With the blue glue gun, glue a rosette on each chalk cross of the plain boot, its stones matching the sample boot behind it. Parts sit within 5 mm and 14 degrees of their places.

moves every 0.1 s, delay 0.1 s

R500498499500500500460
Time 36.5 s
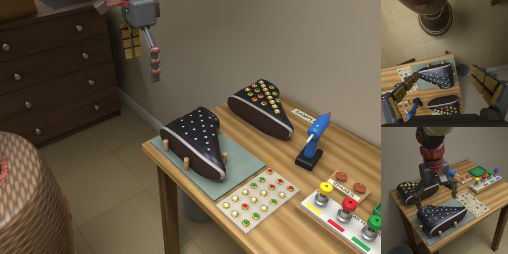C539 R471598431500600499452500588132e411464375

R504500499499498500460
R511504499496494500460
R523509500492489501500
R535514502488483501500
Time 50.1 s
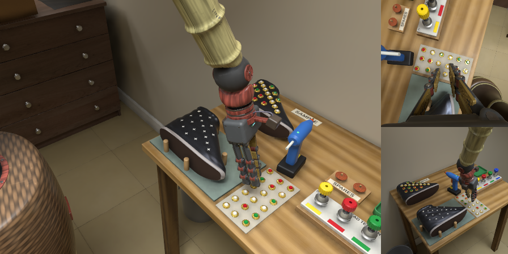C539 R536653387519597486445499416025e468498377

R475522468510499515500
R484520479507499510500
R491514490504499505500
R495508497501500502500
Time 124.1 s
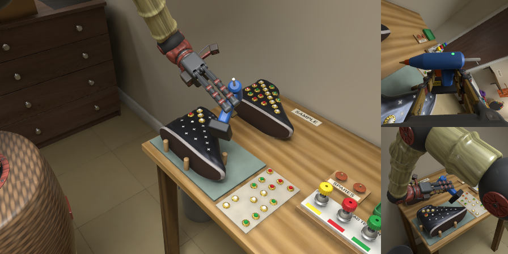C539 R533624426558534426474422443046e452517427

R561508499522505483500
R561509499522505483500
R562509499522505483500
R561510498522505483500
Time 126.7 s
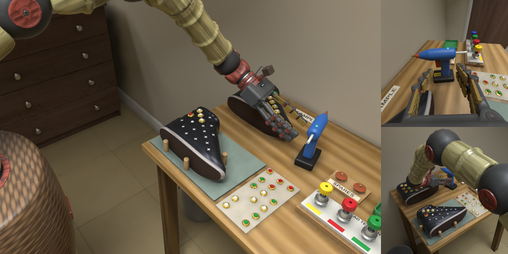C539 R573645431569550448440499420064e468532419

R471504449510493521464
R467507441511492524500
R466507441512492525500
R468506446511492524500
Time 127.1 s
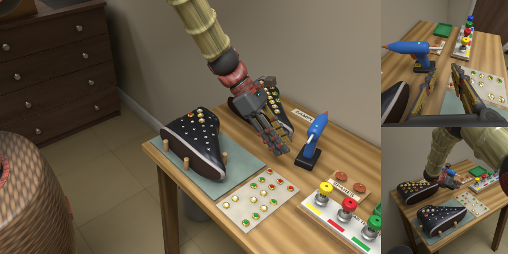C539 R559648410554576464451494413031e467509399

R471506451510492522500
R475506456509493519500
R478505460508494517500
R479504463507495516500
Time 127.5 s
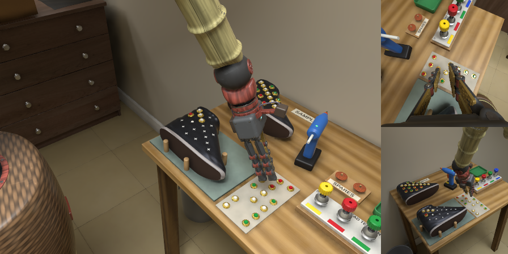C539 R547651390532593482463495407025e469499381

R480506463507495515500
R479512462507494516500
R478518463507494516500
R483520473506495512500
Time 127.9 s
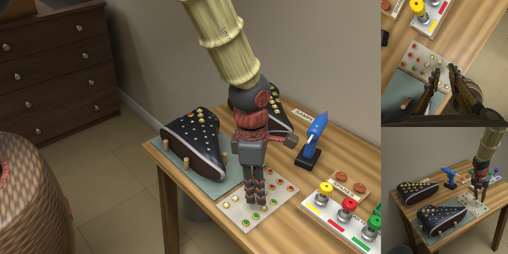C539 R537656374510599494472497404025e475500367

R490517484504497507500
R495510494502499504500
R497505499
hold
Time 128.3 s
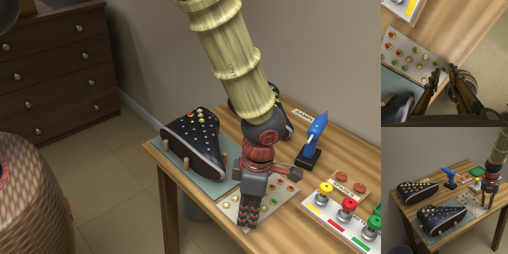C539 R534663368500600501475500403025e478504363

hold
hold
hold
hold
R499498501
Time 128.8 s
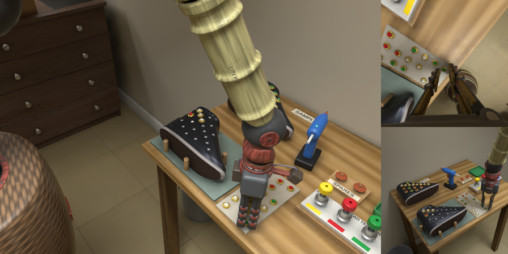C539 R534663368500600500475500403025e479504363

R498498502
hold
hold
hold
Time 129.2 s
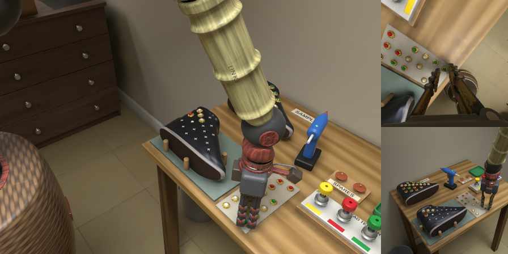C539 R534663369500600500475500403025e478504363

R499502500
R498506500
R498507501
R498505501500499499490
R498502500
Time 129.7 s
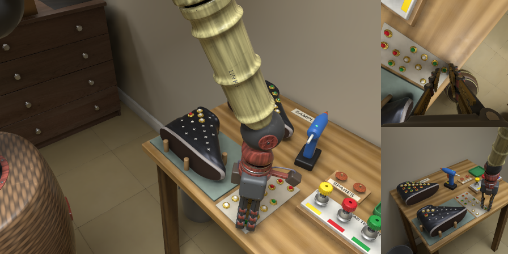C539 R534666369500600500476500403025e480506363

R498500500500500500500
hold
hold
hold
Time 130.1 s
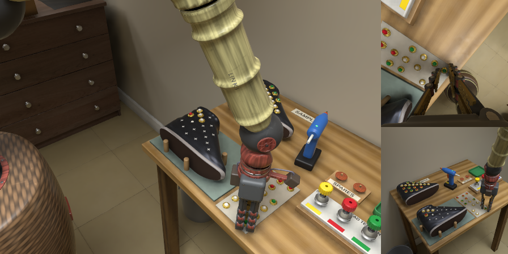C539 R533667369500600500476500403019e480507363

hold
hold
hold
R499490501
R497480504
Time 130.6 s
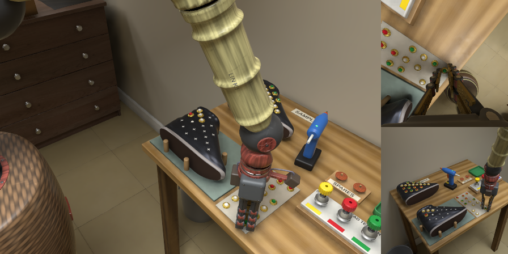C539 R533666369500600500476500403019e479506363

R494468512500502500500
R489460521499503500500
R485456531499505500500
R481458540500507500500
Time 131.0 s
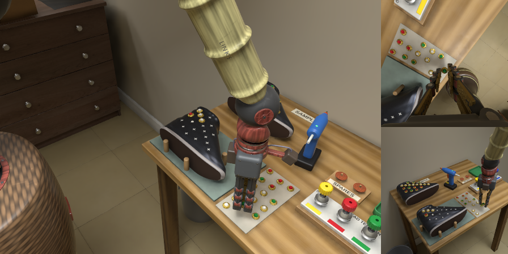C539 R530650377501600499471500404019e470494368

R479464547500507500500
R476471551500507500500
R475480555501508500500
R474487556501508500500
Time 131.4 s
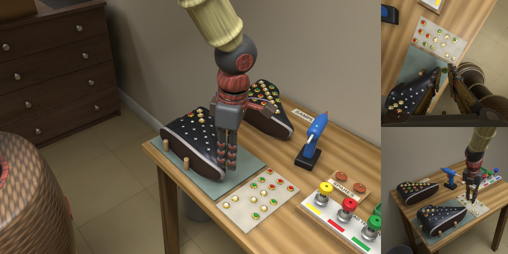C539 R521637399502600499461500408019e458485379

R473494557501508500500
R473497558501508500500
R474499558501507500500
R475500556501507500500
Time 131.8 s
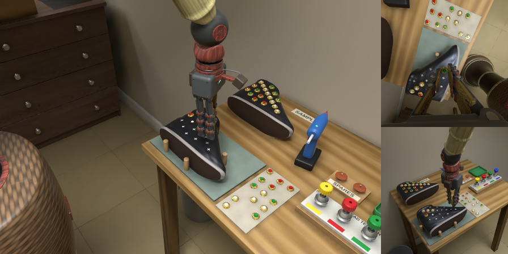C539 R510636424503600498450500413019e451485392

R476505550501507500500
R480508541501506500500
R487510528
R493511515501502500500
